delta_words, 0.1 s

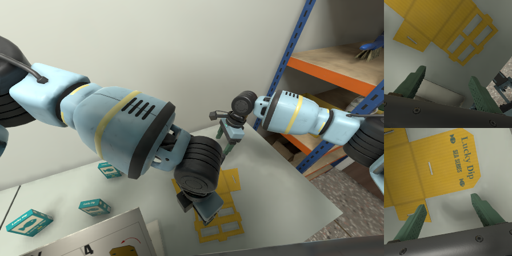R 128 462 380, -22 97 -4, -16 0 99, 81. L 11 410 125, -1 100 0, 60 0 -80, 78. Base. Camera 560, 0 69 72, 100 0 0

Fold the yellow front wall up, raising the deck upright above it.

R left 38 down 31 away 23 tipleft 3 close 4 L right 18 down 40 near 8 cw 10 tipright 1 close 4 B500500500
